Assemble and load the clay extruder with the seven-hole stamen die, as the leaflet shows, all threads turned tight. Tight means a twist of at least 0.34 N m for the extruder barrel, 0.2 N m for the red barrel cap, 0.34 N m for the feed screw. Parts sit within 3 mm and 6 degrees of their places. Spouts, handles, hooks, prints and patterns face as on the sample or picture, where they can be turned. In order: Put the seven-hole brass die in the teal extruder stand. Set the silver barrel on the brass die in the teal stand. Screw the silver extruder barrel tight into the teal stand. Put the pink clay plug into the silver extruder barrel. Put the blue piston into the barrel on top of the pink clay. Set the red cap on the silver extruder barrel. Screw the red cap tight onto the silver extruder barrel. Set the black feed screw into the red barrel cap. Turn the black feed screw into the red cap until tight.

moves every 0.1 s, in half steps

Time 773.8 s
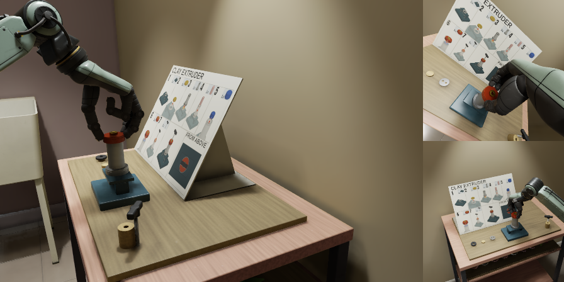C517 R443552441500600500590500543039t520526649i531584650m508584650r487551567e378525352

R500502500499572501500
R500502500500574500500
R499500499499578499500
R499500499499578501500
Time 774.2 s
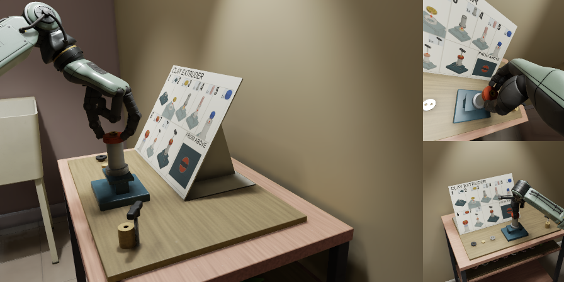C517 R443552441501600500599500487039t520526649i531584650m508584650r487551567e380522363

R500502500499578501500
R499500499499566501500
R499500499499536501500
hold
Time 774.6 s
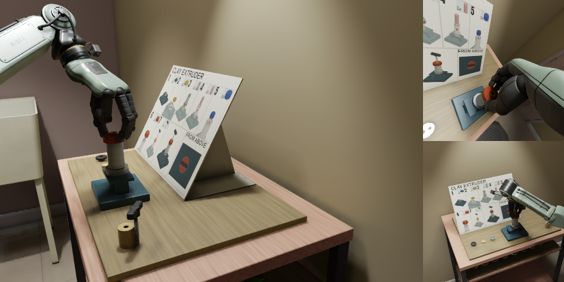C517 R443552441500600500587500450039t520526649i531584650m508584650r487551567e384518375

hold
R499500499500496500500t500508499i500496499m499496499r500501500
Rt500503500i500498500m500498500
R499500499500494500500t499500500i499500500m500501500r500499500
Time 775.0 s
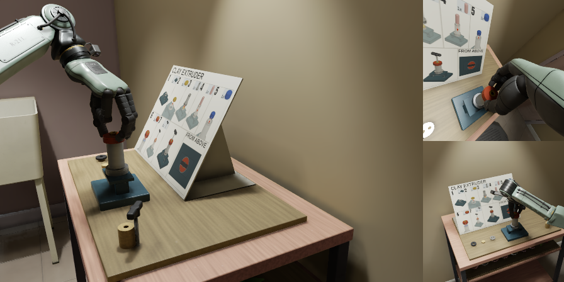C517 R443552441500600500588500452040t520525649i531585650m508585650r487552567e384518375

R499500499500490500500t500499500i500501500r500499500
R499500499500480500500i500501500
R499502499500466500500t499499500i500501500m500501500
R500500500501446501500t499498500i500502500m500503500
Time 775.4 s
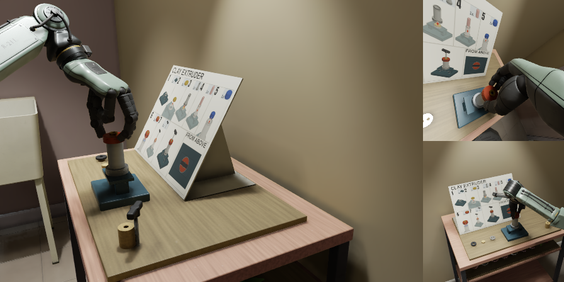C517 R443552441500600499595500470044t520524649i531587650m508586650r487551567e382520371

R500500500501428501500t499495500i500506500m500506500r500499502
R500500500500420500500t499496500m500506500r500499506
R500500500501422499500t500499500i500503500m500503500r500498509
R500500500501424499500r500499509
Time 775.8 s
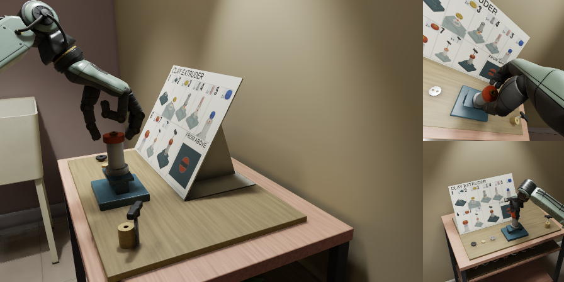C517 R443552441500600499596500528052t520521649i531592650m508592650r487549574e379524358

R500500500501428499500m500499500r500499506
R500498500503432500500
R501498499501434501500r500500502
R501498499501434501500
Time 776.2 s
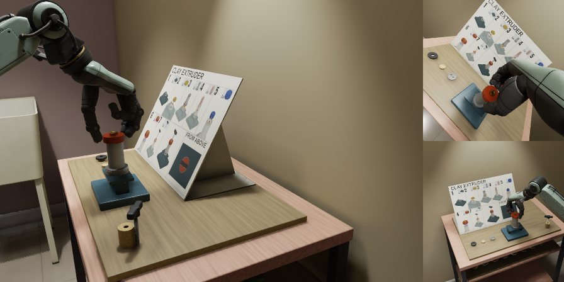C517 R443552441500600499569501572051t520521649i531592651m508591650r487548579e378525351

R500500500501434501500
R501500501501434501500
R501500501500434500500
R500500500500432500500
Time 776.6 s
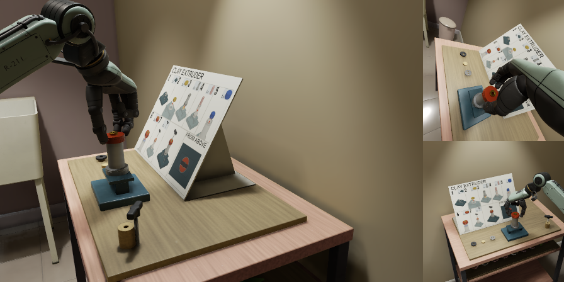C517 R443552441501600499525501597051t520521649i531592650m508591650r487548580e383524352

R500500500501428501500
R501500499501424501500
R503500500500420500500
R501500501499420501500
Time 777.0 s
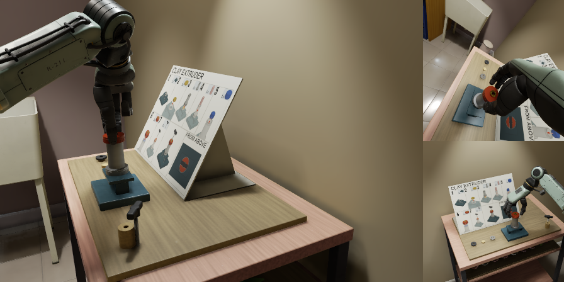C517 R443552441501600501467500595051t520521649i531592650m508591650r487548580e393521358

R500500500499420501500
R500498500499418501500
R500498500499428501500t500503500i500496500m500497500
R500498500499452501500t500505500i500493500m500495500
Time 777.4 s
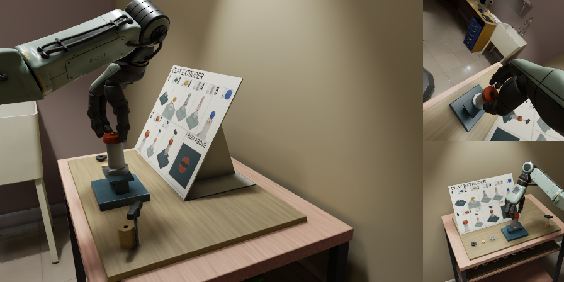C517 R443552441500600501422500563048t520522649i531590651m508590650r487548580e406514369

R499500499499476501500t500505500m500495500
R499500499497490500500t500505500i500493500m500495500
Rt499500500i500493500m500495500
R500500500500506500500i500496500m500495500
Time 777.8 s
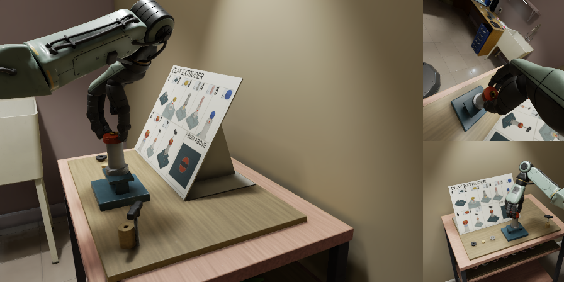C517 R443552441500600500418500557041t520524649i531583651m508584650r487548580e408512371

R500500500500522500500t500505499i499497499m500499499
R501500499500550500500t501511498i499497498m500498498r500500497
R501500499500570500500t501514497i499495498m500497498r500500496
R500500500501578499500t501512498
